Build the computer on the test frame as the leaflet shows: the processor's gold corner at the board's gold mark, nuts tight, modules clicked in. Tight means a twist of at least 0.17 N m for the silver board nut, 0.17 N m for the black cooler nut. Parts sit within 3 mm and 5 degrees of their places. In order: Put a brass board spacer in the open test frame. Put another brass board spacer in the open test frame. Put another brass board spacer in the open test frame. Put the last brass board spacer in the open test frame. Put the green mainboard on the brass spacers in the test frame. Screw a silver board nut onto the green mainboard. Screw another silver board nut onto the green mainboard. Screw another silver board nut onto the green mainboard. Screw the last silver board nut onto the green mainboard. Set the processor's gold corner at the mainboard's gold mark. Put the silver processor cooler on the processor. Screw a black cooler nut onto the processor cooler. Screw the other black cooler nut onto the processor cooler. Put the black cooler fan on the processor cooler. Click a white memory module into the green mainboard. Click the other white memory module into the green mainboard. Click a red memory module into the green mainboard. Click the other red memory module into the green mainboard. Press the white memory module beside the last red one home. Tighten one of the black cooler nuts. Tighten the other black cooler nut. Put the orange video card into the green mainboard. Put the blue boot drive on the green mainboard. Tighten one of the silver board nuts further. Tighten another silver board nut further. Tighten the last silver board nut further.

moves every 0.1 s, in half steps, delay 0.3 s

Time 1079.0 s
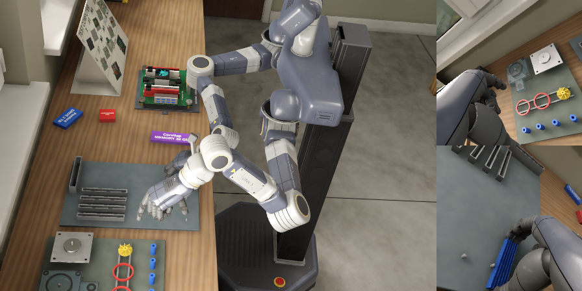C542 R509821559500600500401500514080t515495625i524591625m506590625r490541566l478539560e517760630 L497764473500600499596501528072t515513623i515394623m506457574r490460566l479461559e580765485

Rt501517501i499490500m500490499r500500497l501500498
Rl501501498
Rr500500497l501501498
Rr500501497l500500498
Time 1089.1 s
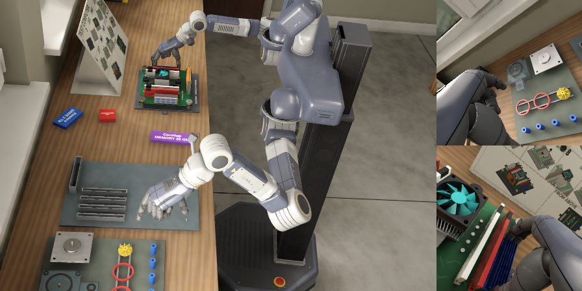C542 R485816716500600494400500496075t515499625i524589625m507589625r490542556l478541552e587773736 L497764473500600499596501528072t515513623i515394623m506457574r490460566l479461559e580764485

hold
Rt501516501m499491499r499501500l500501499
hold
Rt501514501i499491500m499492499r500501500
Rt500507501i500496500m500496500
Rt499500500i500501500m500501500r501499500l500499501
Rt500498500i500502500m500502500r500499500
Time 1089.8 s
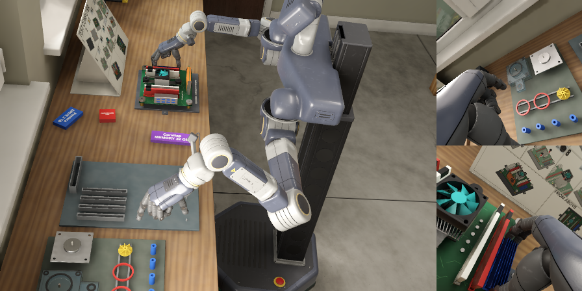C542 R485816716500600494400500496075t515499625i524589625m506589625r490543556l478542551e587773736 L497764473500600499596501528072t515513623i515394623m506457574r490460566l479461559e580764485

Rt500497500i500503500m500503500
Rt500496500i500504500m500504500
R500498500
Rt500501500i500504500m500504500r500500501l501500501
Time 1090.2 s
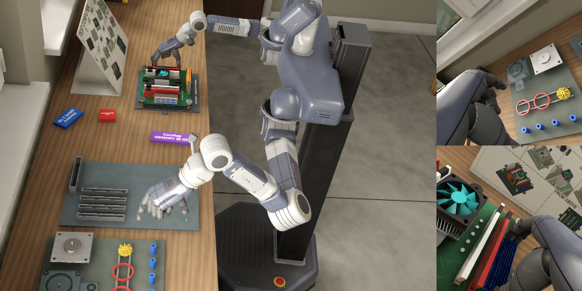C542 R485816716500600494400500496079t515497625i524591625m506591625r490542556l478541552e587773736 L497764473500600499596501528072t515513623i515394623m506457574r490460566l479461559e580764485

Rt500503500i500505500m500505500r500498503l500500503
R503494501r500498506l501499503
R504488499503500501500r500500504
R504484499507500500500r500500504l500500502
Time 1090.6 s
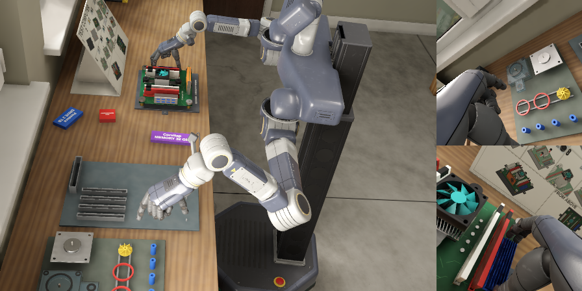C542 R484816716500600494400500496086t515494625i524595625m507595625r490542557l478541552e587773737 L497764473500600499596501528072t515513623i515394623m506457574r490460566l479461559e580764485

R503482498510498501500t500499500r500500504l500500502
R503486498508498502500r500499503
Rr500500502l500500502
Rr500500502
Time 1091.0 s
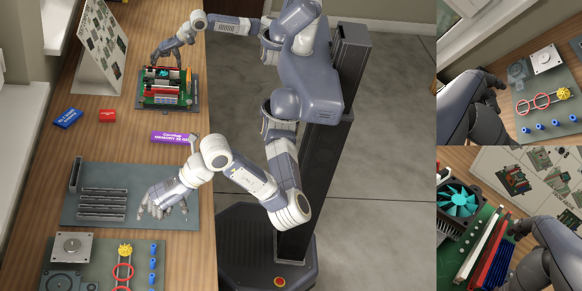C542 R485813716500600497400500496087t515496625i524599625m507598625r490541562l478540555e586770737 L497764473500600499596501528072t515513623i515394623m506457574r490460566l479461559e580764485

Rl500500502
Rl501499502
hold
Rt500502500i499496500m500498500
Rt500510500i499488500m500489500
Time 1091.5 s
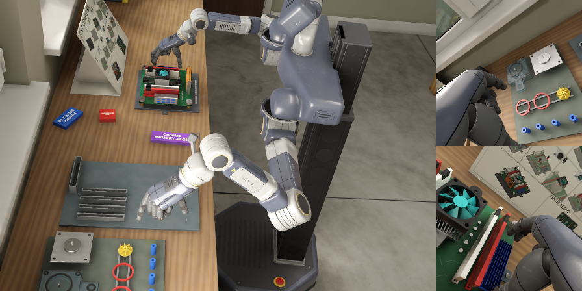C542 R485812715500600500400500495088t515495625i524599625m507598625r490540566l478540559e587770737 L497764473500600499596501528072t515513623i515394623m506457574r490460566l479461559e580764485

Rt500511500i500487500m500488500
Rt500510499i500487500m500488500
Rt500509499i500494500m500490500
Rt500503500i500494500m500495500
Rt500505500m500495500
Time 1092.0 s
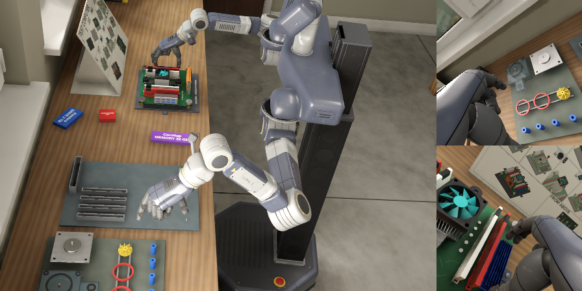C542 R485812715500600500400500495068t515505625i524587625m507588625r490540566l479539559e587770737 L497764473500600499596501528072t515513623i515394623m506457574r490460566l479461559e580764485

Rt500502500i500499500m500499500
Rt500508500i500498500m500497499r500500498l500500499
Rt499500500i500500501m500499500r499500500l500500501
Rt500506500i500496500m500496500r500500499l500500499
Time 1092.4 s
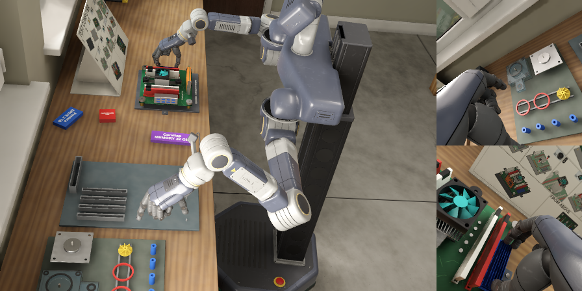C542 R485812715500600500400500495054t515511624i524580625m506581625r490540566l479539559e587770737 L497764473500600499596501528072t515513623i515394623m506457574r490460566l479461559e580764485

Rt500499500i500499500m500500501r500500501l500500501
Ri500500499m500501500
Ri500502500
Rt500499500
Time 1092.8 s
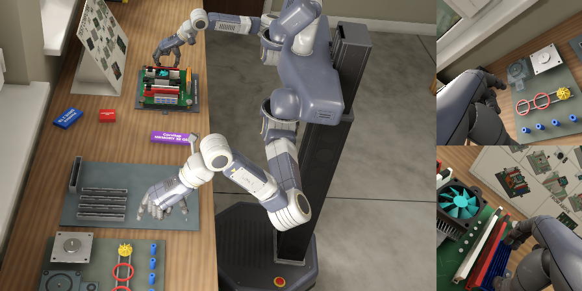C542 R485812715500600500400500495047t515515624i524578626m506578625r490540566l478539559e587770737 L497764473500600499596501528072t515513623i515394623m506457574r490460566l479461559e580764485

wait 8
R502502499
R502506499
R500508500
R501510502
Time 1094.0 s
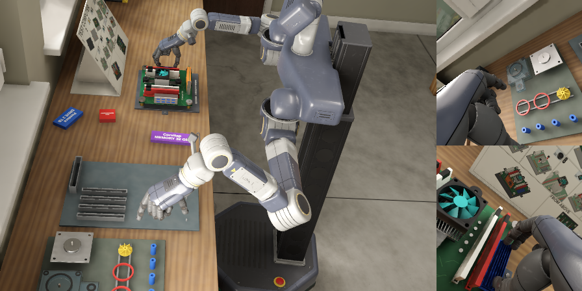C542 R485812715500600500400500495050t515514624i524579625m506580625r490540566l478539560e587770737 L497764473500600499596501528072t515513623i515394623m506457574r490460566l479461559e580764485

R503514501
R503520501501500497500t500501500
R503524501
R504526502m500501501
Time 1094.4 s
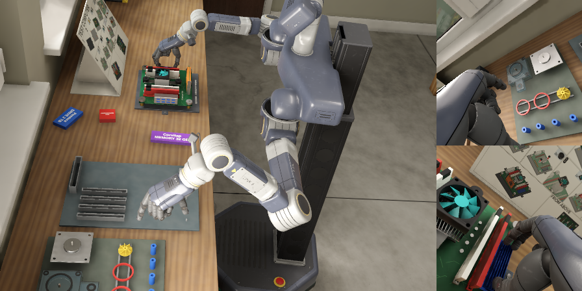C542 R485813715499600500400499495050t515513624i524579625m506579625r490540566l478539560e586771737 L498764473499600499596501528072t515513623i515394623m506457574r490460566l479461559e580764485

R504530502m500501501
R504534502t501502501
R504536502
hold
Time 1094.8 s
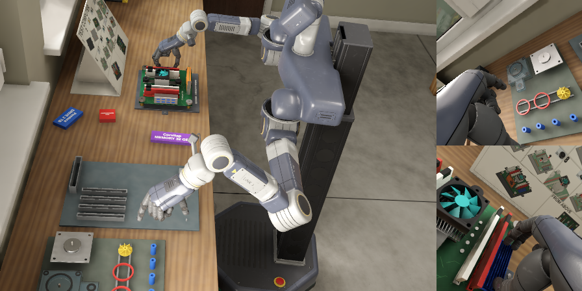C542 R485813715499600500400499495051t514513624i523579625m506579625r490540566l478539560e586771737 L498764473499600499596501528072t515513623i515394623m506457574r490460566l479461559e580764485

hold
hold
Rt502503500i501501500m500502501
R504532502t502503501
R504524502
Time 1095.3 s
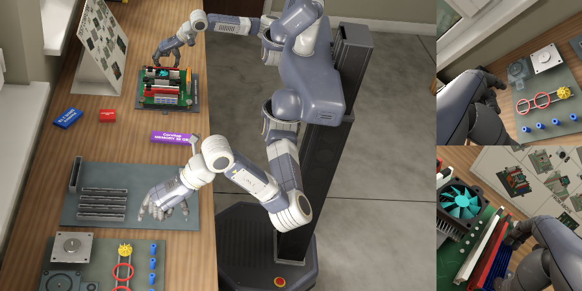C542 R485813715500600500400500495050t514513624i523579625m506579625r490540566l478539560e585771737 L498764473499600499596501528072t515513623i515394623m506457574r490460566l479461559e580764485

R504514502t502503501i501501501m500502502e507500500
R503504501
R503494501
R503484501
R501480502t499499500m500501500
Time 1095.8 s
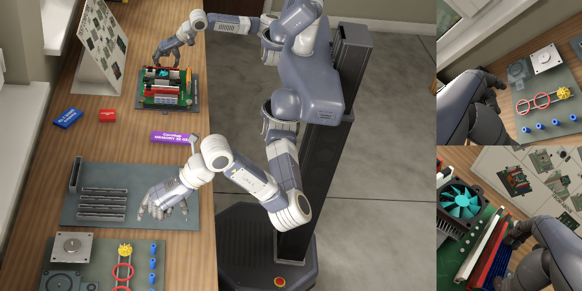C542 R485813715501600500400501495049t515515625i524580626m506579626r490540566l478539560e586769737 L497764473500600499596501528072t515513623i515394623m506457574r490460566l479461559e580764485

R503488501t499498499i499499499m500499499
hold
Rm500499499
hold
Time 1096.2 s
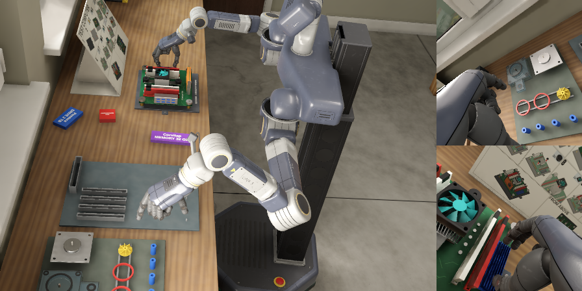C542 R485810715500600500400500495050t515515625i524580626m506581626r490540566l478539560e586768738 L497764473500600499596501528072t515513623i515394623m506457574r490460566l479461559e580764485

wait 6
R503488501
R503478501
R502484499
R502494499
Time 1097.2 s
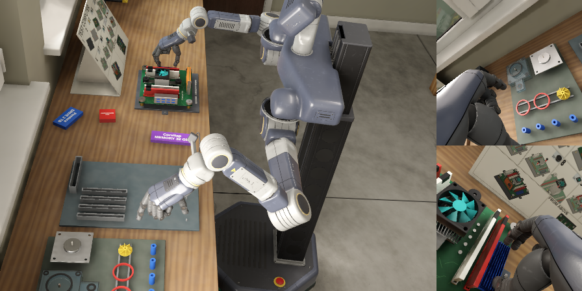C542 R485810715500600500400500495050t515514624i523579625m506579625r490540566l478539560e586768738 L497764473500600499596501528072t515513623i515394623m506457574r490460566l479461559e580764485

hold
R501500502
hold
hold
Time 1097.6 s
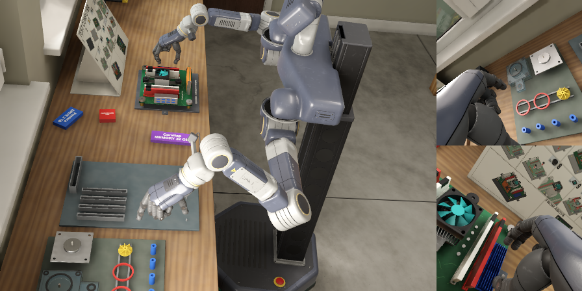C542 R485807715500600500400500495050t515514624i523579625m506579625r490540566l478539560e586767738 L497764473500600499596501528072t515513623i515394623m506457574r490460566l479461559e580764485

Rt500497501i500504501m500495498
Rt500489501i497512502m499479488
Rt500484501i495521500m499467468
Rt501482499i494518498m500471460
Rt500483498i494511498m501484466
Ri496507498m501496479
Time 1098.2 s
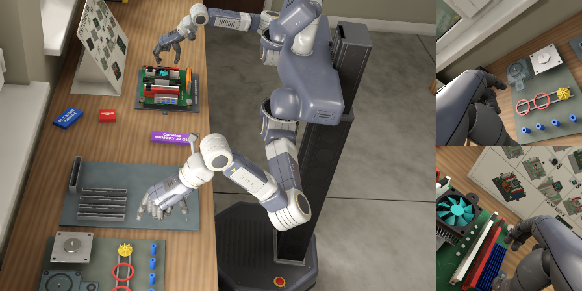C542 R485807715500600500400500495054t515508625i522587627m505566619r490540566l478539560e585767738 L497764473500600499596501528072t515513623i515394623m506457574r490460566l479461559e580764485

hold
Rm500500495
Rm500500498
Ri500501500
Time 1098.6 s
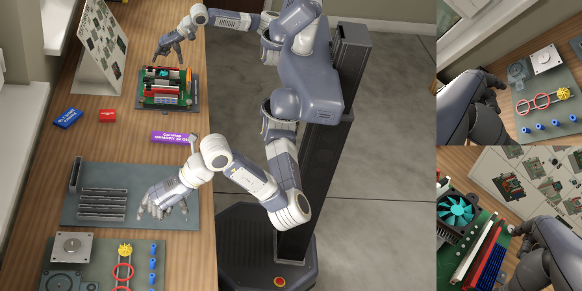C542 R485807715500600500400500495069t515489623i515604624m506543577r490540566l478539560e585767738 L497764473500600499596501528072t515513623i515394623m506457574r490460566l479461559e580764485

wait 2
R501470497500494500500t500509501i500496501
R499440488500486500500t500516501i500489501e490464507
R496436462500478500500t500515501i500488501
R489446433500470500500t500513500i500490500
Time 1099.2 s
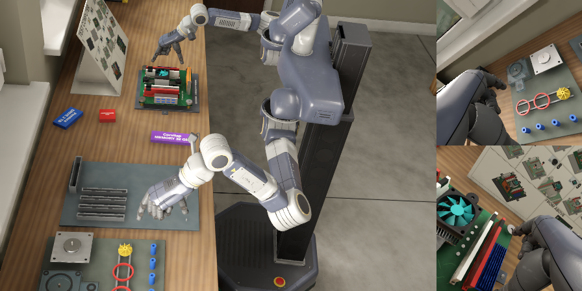C542 R485806715501600500400501494071t515488623i515605624m506543574r490540566l478539560e585766738 L497764473500600499596501528072t515513623i515394623m506457574r490460566l479461559e580764485

R484466412500466500500t500513500i500490499
R483490406500466500500t500514500i500489500e443494495
R487510420500470500500t500514500i500488500e452502493
R493520440498476501500t500511500i500487500e463512491
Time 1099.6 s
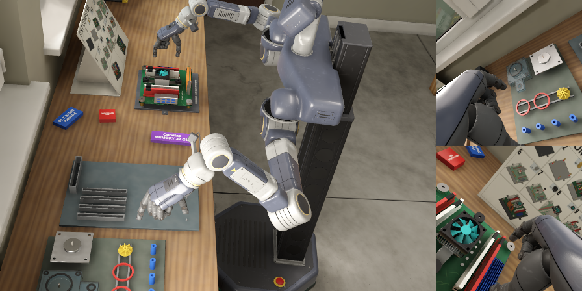C542 R483793704500600500403500476046t515506624i515591626m506543574r490540566l478539560e577760738 L497764473499600499596501528072t515513623i515394623m506457574r490460566l479461559e580764485

R497514466498486501500t500508500i500488500e479512494
Rt500500499i500497500r500500499e494502499
Rt501507499i501492499m500500498r500500498l501500498
Rt500499500i500499500m500501500r500500499l501500500
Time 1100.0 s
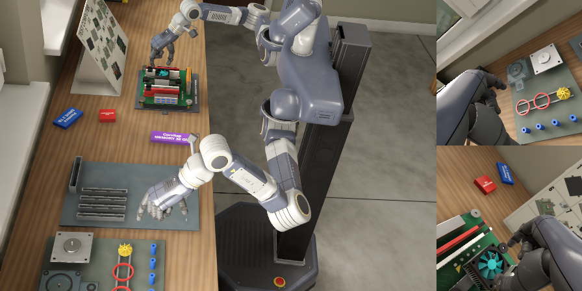C542 R480796688500600500410500456023t515522624i515576625m506543574r490540566l478539560e569761737 L497764473500600499596501528072t515513623i515394623m506457574r490460566l479461559e580764485

Rt500505500i500492499m500500499l500500499
Rt499498500i499501500m500500501r500500501l500500501
Rt500505499i500494499m500499500r499500500l500500499 B500500496
Rt500498500i500502500m500500501r500500501l500500501 B500500484
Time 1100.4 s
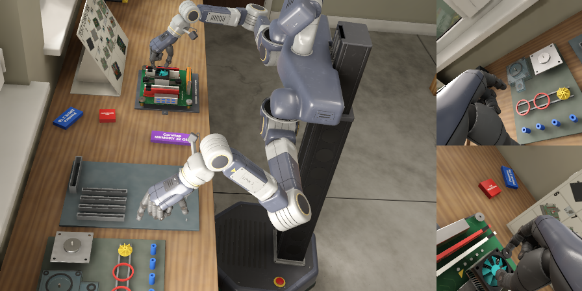C542 R480796688500600500411500455016t515525624i516570625m506544573r490540565l479539559e569761737 L497764473499600499596501528072t515513623i515394623m506457574r490460566l479461559e580764485

B499500467
Rt500497501 B498500452
B498500443
B498500440
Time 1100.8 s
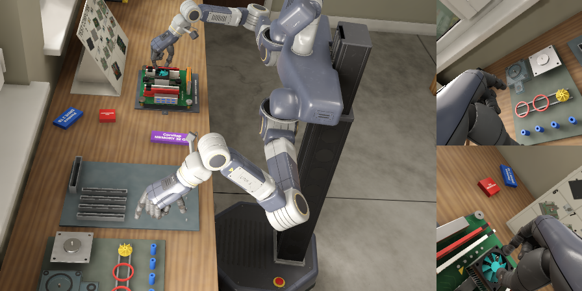C542 R482796692500600500409500458014t515526624i516567625m506543574r490540566l479539559e576761739 L493764476499600499597501525072t515513623i515394623m506457574r490460566l479461559e574764486

B498501445
B499501456
B500500472
B500500489
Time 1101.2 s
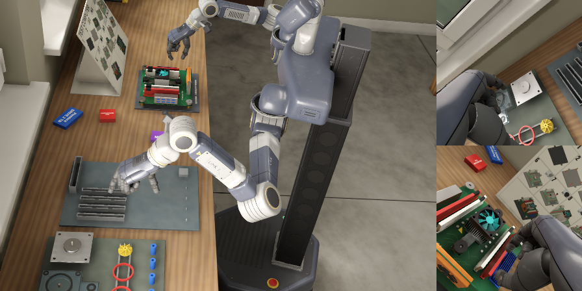C542 R500796711500600500403500475017t515524624i516569625m506544574r490540566l478539560e600761741 L472764498499600499600501507072t515513623i515394623m506457574r490460566l479461559e553764493

hold
hold
hold
hold
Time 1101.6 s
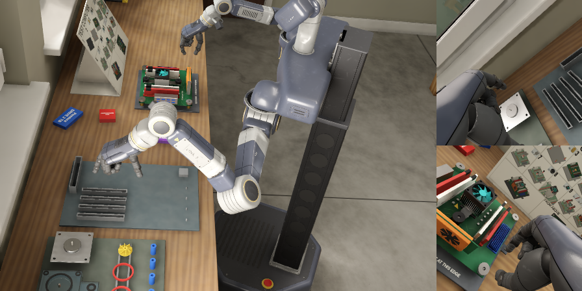C542 R507796718500600500402500482017t515524624i516569625m506544574r490540566l478539560e606761741 L464764507499600499600501500072t515513623i515394623m506457574r490460566l479461559e547764495

hold
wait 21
R503504501t500499500i500502501
R503530501t500496500i500504501
R504560502
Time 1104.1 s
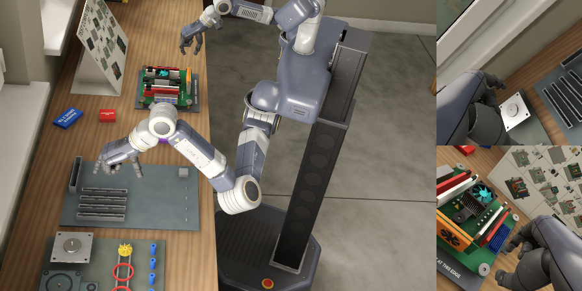C542 R507796718500600500402500482017t515524624i516569625m506544574r490540566l478539560e606761741 L465764507499600499600501500072t515513623i515394623m506457574r490460566l479461559e547764495

R504568502
R504560502e510530493
R503536501e505514497
hold
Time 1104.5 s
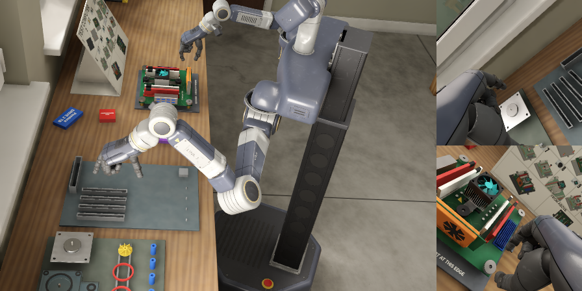C542 R507807718500600500402500482022t515521624i516573626m506544574r490540566l478539560e608768739 L465764507499600499600501500072t515513623i515394623m506457574r490460566l479461559e547764495

hold
hold
hold
hold
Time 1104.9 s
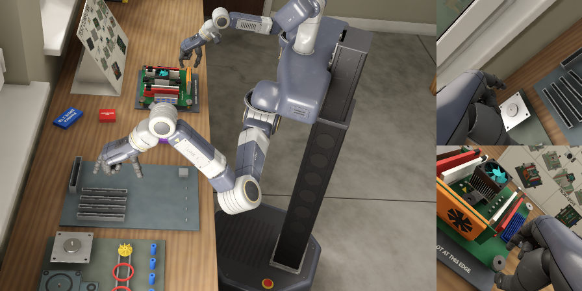C542 R507812718500600500402500482023t515520624i516573626m506544574r490540566l478539560e608770739 L465764507499600499600501500072t515513623i515394623m506457574r490460566l479461559e547764495

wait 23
Rt500502500i499498500
Rt500507499i500493499m500500499r500500499l501500499
Rt500504500i499496500m500500501r499500500l501500500
Rt501507499i501493498m500500499r500500499l500500499
R503502501t500499500i499500500m500500501r500500501l500500501
R500512500t500499500i500501500
R497522499
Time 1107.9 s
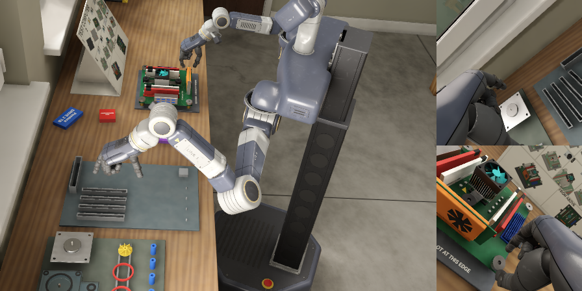C542 R507811718500600500402500482016t515525624i515569626m506543574r490540566l479539559e608770739 L465764507499600499600501500072t515513623i515394623m506457574r490460566l479461559e547764495

R500524500
R503518501r500500499l500500499
R503510501
hold
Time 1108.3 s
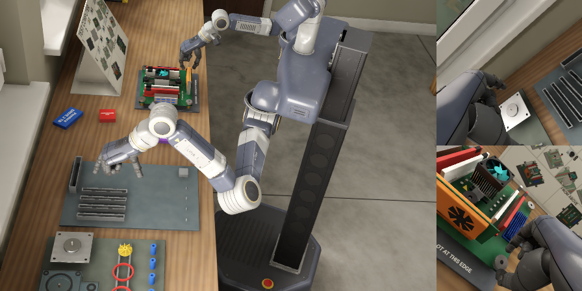C542 R507815718500600500402500482016t515525624i515569625m506543574r490540567l479539560e608772738 L465764507499600499600501500072t515513623i515394623m506457574r490460566l479461559e547764495

hold
hold
hold
hold
hold
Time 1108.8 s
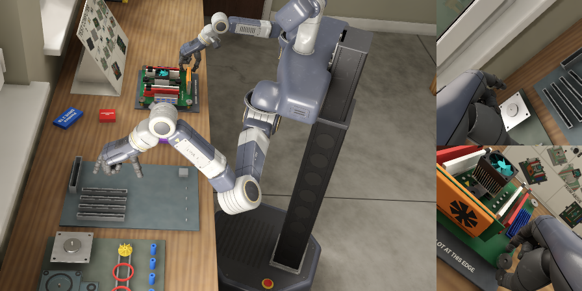C542 R507817718500600500402500482016t515525624i515569625m506543574r490540566l478539559e608773738 L465764507499600499600501500072t515513623i515394623m506457574r490460566l479461559e547764495

Ri499500500
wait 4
Ri500501500
Rt500504500i500495500
hold
hold
Rt500499500i501494500
Rt500498500i501495500
Ri501494500
Rt500501500i500498499
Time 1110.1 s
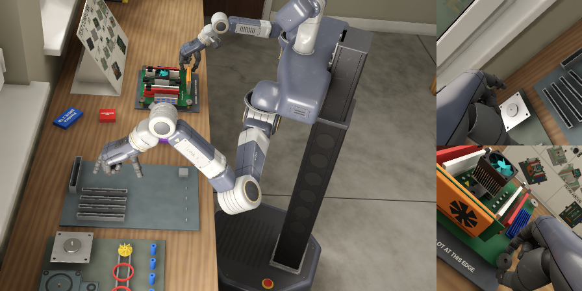C542 R507817718500600500402500482012t515527624i515564626m506543574r490540566l478539559e608773738 L465764507499600499600501500072t515513623i515394623m506457574r490460566l479461559e547764495

Rt501515497i502485495m500500498r500500499l501500499
Rt503530490i505472487m500500497r500500497l501500497
Rt504538483i507464480
Rm500500497r500500497
R502500499i507464480m500500497r500500497l501500498
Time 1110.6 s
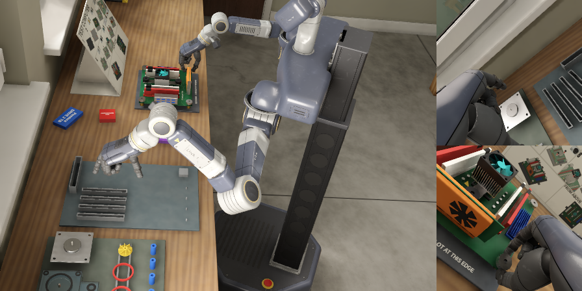C542 R507817718500600500402500482010t515527624i515561625m506544574r490540565l479539559e608773738 L464764507499600499600501500072t515513623i515394623m506457574r490460566l479461559e547764495

Rt503536484m500500497l501500498
Rm500500497r500500497l500500498
Rm500500497r500500497l500500498
hold
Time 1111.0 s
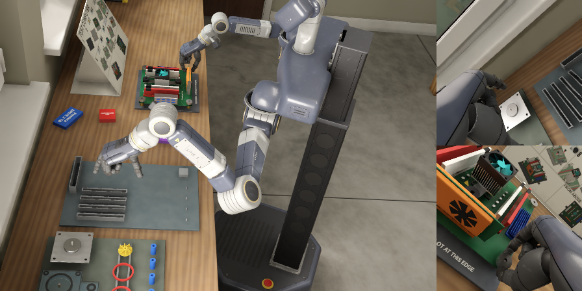C542 R507817718500600500402500482008t516529624i516560625m506544570r490540562l479539556e609773738 L465764507499600499600501500072t515513623i515394623m506457574r490460566l479461559e547764495

R502500499500502500500m500500497r500501498l500501498
R502500499500510500500
R502500499500516500500
R502500499500518500500m500501498r500501499l500501499e501494502
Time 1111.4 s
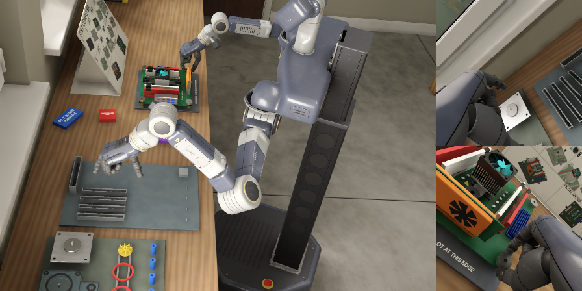C542 R507817718500600500401500483008t516529624i516560625m507544566r490540558l479540553e608773738 L465764507499600499600501500072t515513623i515394623m506457574r490460566l479461559e547764495

R502500499500518500500
R503500501500518500500
R501500502500514500500m500500499r499501499l500501499
hold
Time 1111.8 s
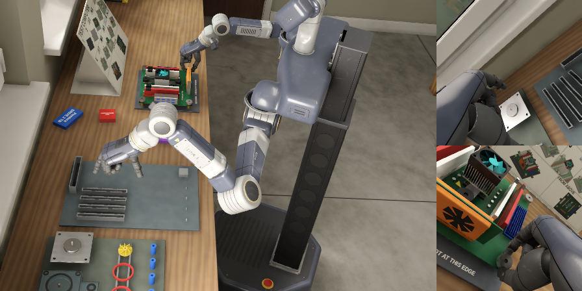C542 R507817718500600500400500496008t513529624i516560625m507545564r490541557l478541552e609772738 L465764507499600499600501500072t515513623i515394623m506457574r490460566l479461559e547764495

Rt508536484i507464480r499501499
hold
hold
hold
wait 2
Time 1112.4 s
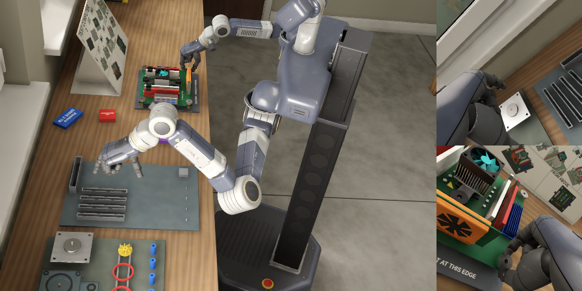C542 R507817718500600500400500502008t513529624i516560625m507545563r490543556l478542551e609772738 L465764507499600499600501500072t515513623i515394623m506457574r490460566l479461559e547764495

Rt509537483r500501500
hold
R503500501500504500500
R503500501500510500500
R503500501500516500500
R503500501500518500500e494496502
R501500502500518500500t510537483i507465481
R501500502500518500500
R501500502500516500500
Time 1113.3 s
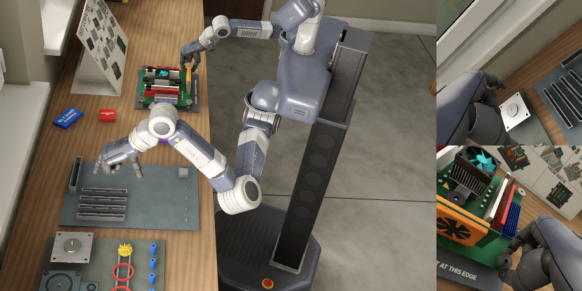C542 R507817718500600500401500511008t512529624i516560625m507545563r490543556l478542551e608772738 L464764507499600499600501500072t515513623i515394623m506457574r490460566l479461559e547764495

R501500502500510500500t513537483
hold
hold
Rt515537482
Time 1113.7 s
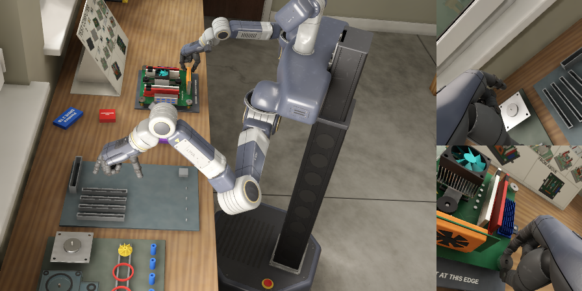C542 R507817718500600500403500522008t510529624i516559625m507545563r490543556l478542551e607773738 L465764506499600499600501500072t515513623i515394623m506457574r490460566l479461559e547764495

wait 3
Rt516538482i507467482
R504500502500502500500
R503500501500508500500
R503500501500514500500
R503500501500514500500
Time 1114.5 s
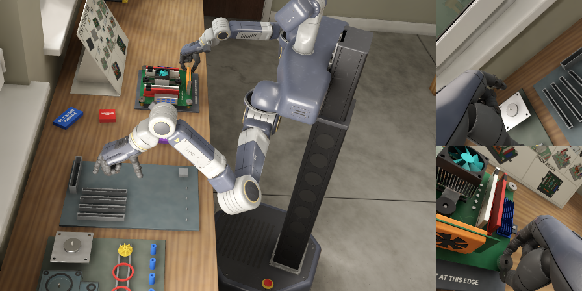C542 R507817718500600500403500523008t511529624i516559625m507545563r490543556l478542551e607773738 L465764507499600499600501500072t515513623i515394623m506457574r490460566l479461559e547764495

R503500501500514500500
R503500501500514500500
R503500501500512500500t516538481
Re494494502
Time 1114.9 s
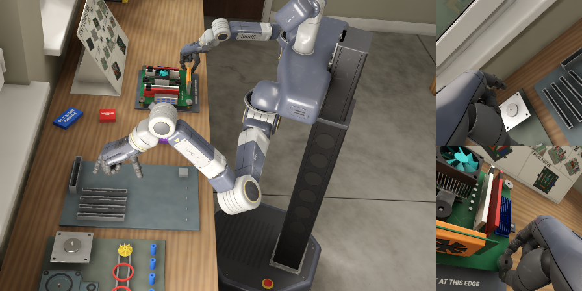C542 R507817718500600500405500531008t512529624i516559625m507545563r490543556l478542551e606774738 L464764507499600499600501500072t515513623i515394623m506457574r490460566l479461559e547764495

hold
hold
hold
Rt517538482i507467483
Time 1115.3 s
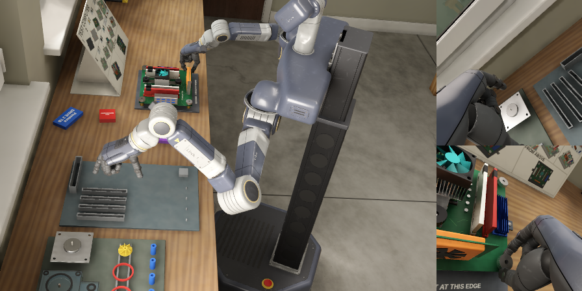C542 R507817718500600500407500536008t512529624i516559625m507545563r490543556l478542551e605773738 L464764507499600499600501500072t515513623i515394623m506457574r490460566l479461559e547764495

hold
hold
hold
R503500501500510500500
R503500501500518500500
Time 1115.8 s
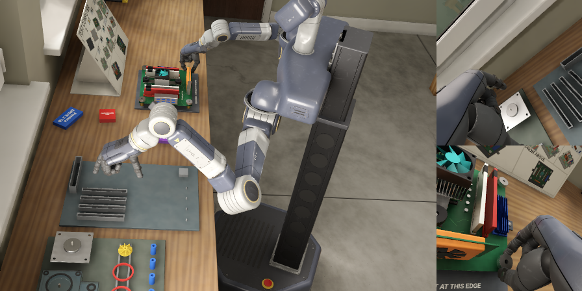C542 R507817718500600500407500536008t514529624i516559625m507545563r490543556l478542551e605773738 L465764507499600499600501500072t515513623i515394623m506457574r490460566l479461559e547764495

R503500501500520500500
R503500501500520500500
R503500501500520500500
R501500502500520500500
